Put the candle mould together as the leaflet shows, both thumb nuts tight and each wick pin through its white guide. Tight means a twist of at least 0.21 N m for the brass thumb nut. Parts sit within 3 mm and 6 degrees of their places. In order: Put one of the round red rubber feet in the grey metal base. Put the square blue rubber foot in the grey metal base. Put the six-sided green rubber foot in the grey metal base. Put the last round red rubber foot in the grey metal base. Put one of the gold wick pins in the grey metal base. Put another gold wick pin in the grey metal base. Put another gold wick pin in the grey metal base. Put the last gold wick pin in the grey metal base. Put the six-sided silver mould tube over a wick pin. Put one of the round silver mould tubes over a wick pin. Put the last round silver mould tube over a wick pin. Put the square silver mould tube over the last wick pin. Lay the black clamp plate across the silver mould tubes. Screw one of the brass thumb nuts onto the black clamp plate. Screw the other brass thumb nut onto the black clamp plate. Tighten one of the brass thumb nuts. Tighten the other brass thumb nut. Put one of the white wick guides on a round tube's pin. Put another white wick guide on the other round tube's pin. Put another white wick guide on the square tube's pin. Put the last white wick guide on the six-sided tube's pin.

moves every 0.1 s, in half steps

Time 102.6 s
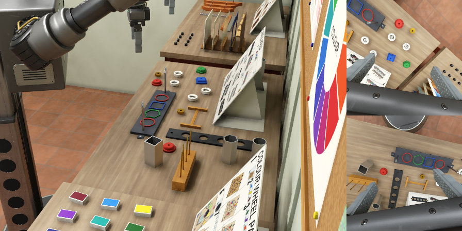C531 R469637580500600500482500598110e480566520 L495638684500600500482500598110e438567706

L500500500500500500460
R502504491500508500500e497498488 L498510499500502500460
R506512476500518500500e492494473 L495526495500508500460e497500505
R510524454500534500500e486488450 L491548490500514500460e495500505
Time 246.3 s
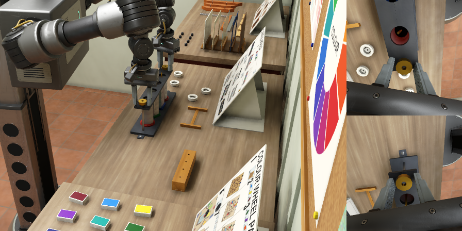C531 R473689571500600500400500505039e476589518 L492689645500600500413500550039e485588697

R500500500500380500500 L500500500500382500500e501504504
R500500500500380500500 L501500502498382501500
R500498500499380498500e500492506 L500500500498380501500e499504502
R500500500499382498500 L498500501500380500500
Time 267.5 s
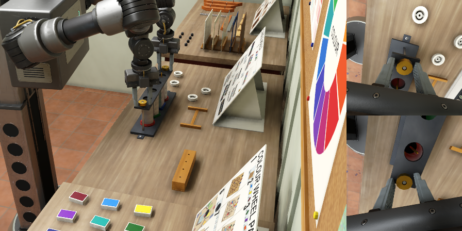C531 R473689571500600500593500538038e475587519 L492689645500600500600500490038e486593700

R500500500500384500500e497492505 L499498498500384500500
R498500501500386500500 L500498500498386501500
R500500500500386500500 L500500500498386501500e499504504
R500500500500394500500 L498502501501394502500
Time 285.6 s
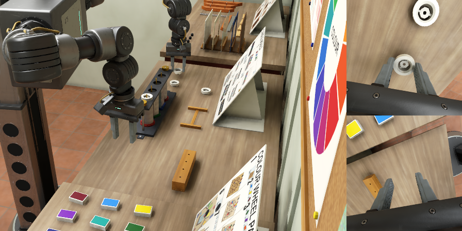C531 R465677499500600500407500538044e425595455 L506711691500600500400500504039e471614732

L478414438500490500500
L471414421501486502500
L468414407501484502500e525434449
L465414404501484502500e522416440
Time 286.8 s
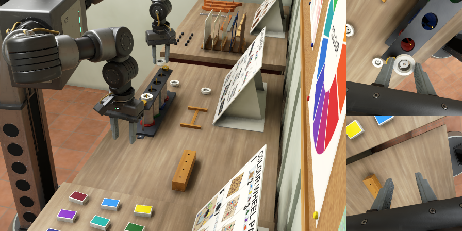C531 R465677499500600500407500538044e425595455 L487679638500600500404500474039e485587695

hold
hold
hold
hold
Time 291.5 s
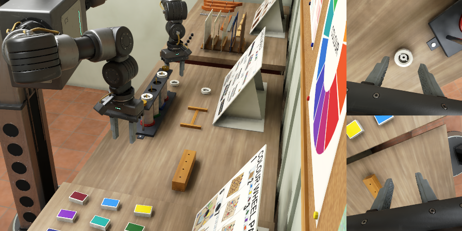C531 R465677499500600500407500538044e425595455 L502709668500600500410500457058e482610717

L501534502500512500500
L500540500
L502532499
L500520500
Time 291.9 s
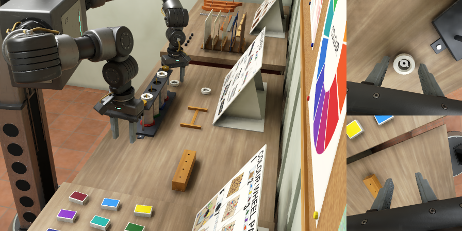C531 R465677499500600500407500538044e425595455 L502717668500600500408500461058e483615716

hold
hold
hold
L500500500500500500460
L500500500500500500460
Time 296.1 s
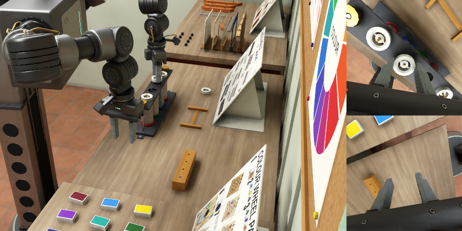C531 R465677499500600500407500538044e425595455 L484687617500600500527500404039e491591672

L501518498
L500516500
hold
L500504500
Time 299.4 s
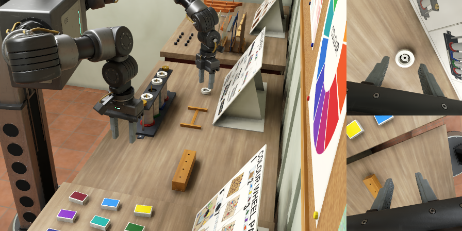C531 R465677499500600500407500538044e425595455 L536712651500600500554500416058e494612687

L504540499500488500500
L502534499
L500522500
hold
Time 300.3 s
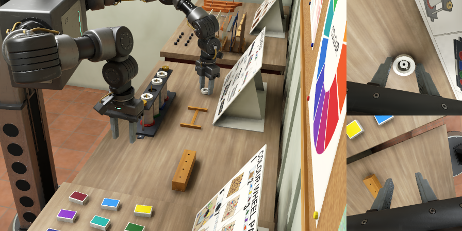C531 R465677499500600500407500538044e425595455 L536718651500600500557500418041e495617685

L500498500500500500460
hold
hold
L498490501
L498472499
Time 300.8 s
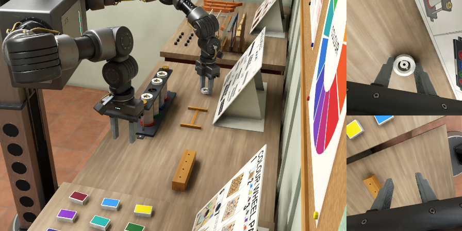C531 R465677499500600500407500538044e425595455 L536717651500600500557500418040e495617686

L486450487
L467434472
L450426454500502500500
L434430442501504502500e492444492
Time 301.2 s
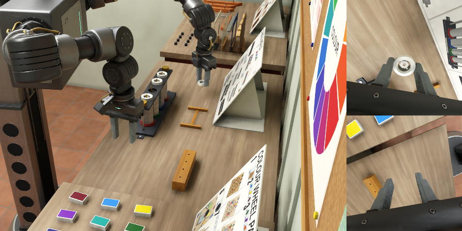C531 R465677499500600500407500538044e425595455 L530704645501600500557499418040e493608687

L423432434e492446486
L421434433501502502500e492450479
L420434431e492452471
L420436429501504502500
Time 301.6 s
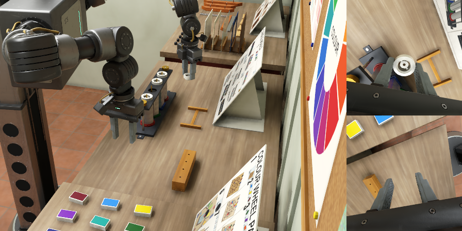C531 R465677499500600500407500538044e425595455 L514690631501600500555500417040e492597683

L417440428
L414450425499502502500
L411464419499504502500
L409482420
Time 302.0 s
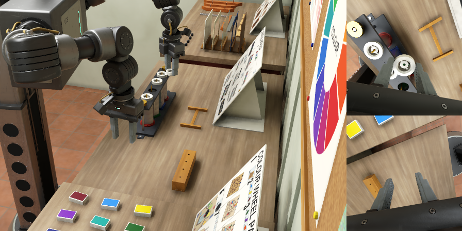C531 R465677499500600500407500538044e425595455 L496679615500600500553500415040e490590673

L409494422501502502500e494486421
L415500426500502500500
L428504437500504500500
L448506455
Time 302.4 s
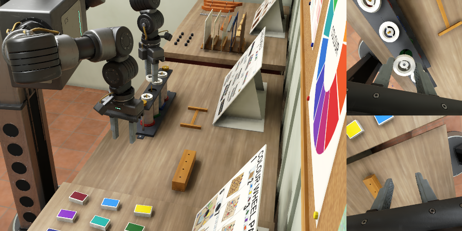C531 R465677499500600500407500538044e425595455 L479679600501600501551500414040e489588656

L470506475
L489504491
hold
hold
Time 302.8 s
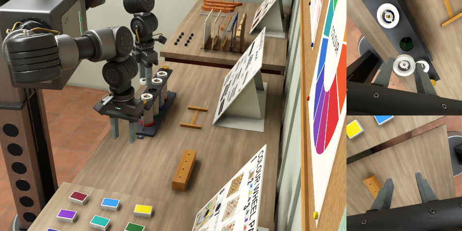C531 R465677499500600500407500538044e425595455 L475680597500600500551500414040e488589652

hold
L510502512
L521508521500498500500
L524512526
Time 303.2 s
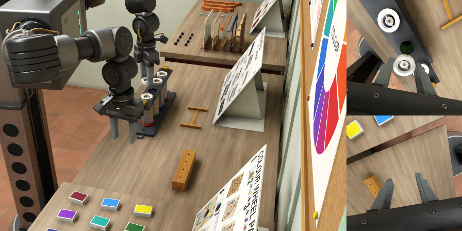C531 R465677499500600500407500538044e425595455 L477680599500600500551500414040e489589654

L523516523500498500500
L512518513500498500500
L503518503
L503518495
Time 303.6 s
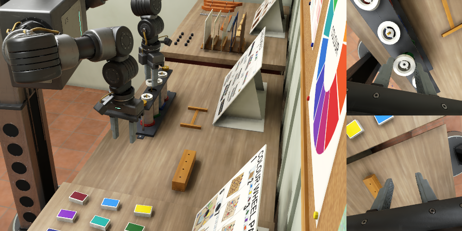C531 R465677499500600500407500538044e425595455 L480684602500600500552500415040e491592657

L504518493
L503516495
L503516497
L502518499
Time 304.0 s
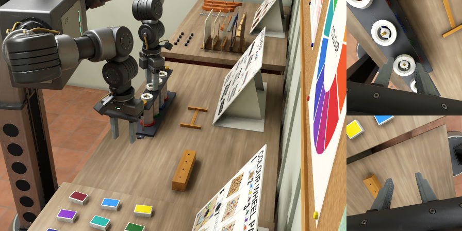C531 R465677499500600500407500538044e425595455 L481688600500600500552500415040e491595656

L500518500
hold
hold
hold
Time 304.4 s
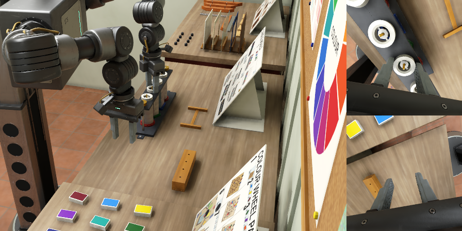C531 R465677499500600500407500538044e425595455 L481690600500600500552500415040e492597655

L500500500500500500518
hold
hold
hold
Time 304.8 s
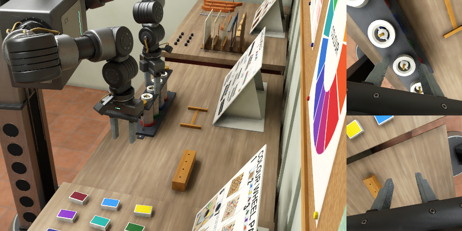C531 R465677499500600500407500538044e425595455 L481690600500600500552500415058e492597655

hold
hold
L499488502
L501466502
L501442512
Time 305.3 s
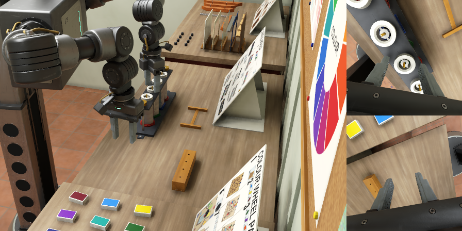C531 R465677499500600500407500538044e425595455 L481687601500600500552500415058e491595656

L502426529e482440540
L504426559
L508436595e474440601
L511448613e465440618
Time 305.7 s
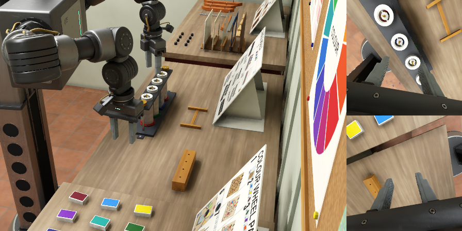C531 R465677499500600500407500538044e425595455 L482672613500600500552500415058e487582671

L512452615e461452619
L507458598e465472603
L506470571e473484574
L504484543
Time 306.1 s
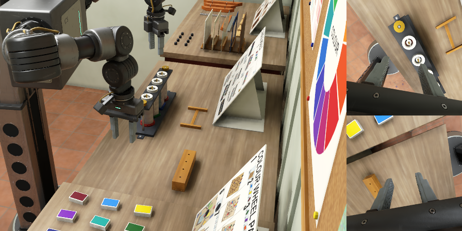C531 R465677499500600500407500538044e425595455 L483663633500600499552499415058e480575692

hold
L501500502
hold
hold
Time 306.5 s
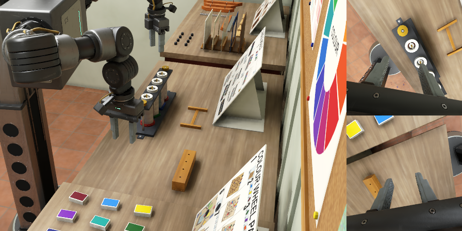C531 R465677499500600500407500538044e425595455 L484663635500600500552500415058e479575694

hold
L501500502
hold
hold
hold
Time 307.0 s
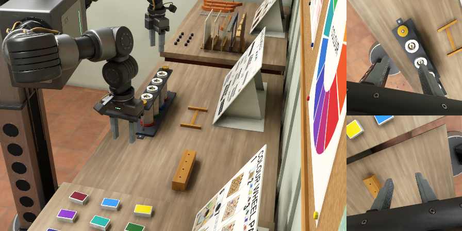C531 R465677499500600500407500538044e425595455 L484663635500600500552500415058e479575694

hold
hold
hold
hold
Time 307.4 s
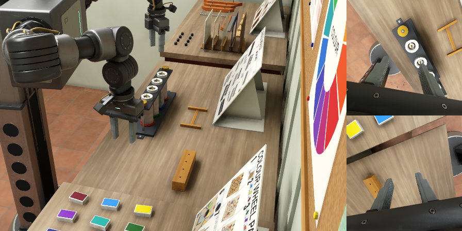C531 R465677499500600500407500538044e425595455 L484663635500600500552500415058e479575694

hold
hold
hold
hold
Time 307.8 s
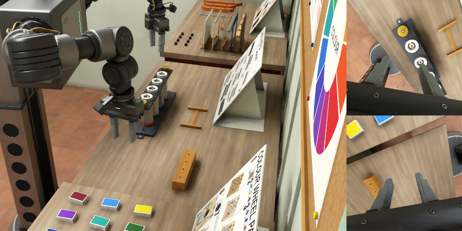C531 R465677499500600500407500538044e425595455 L484663635500600500552500415058e479575694

done
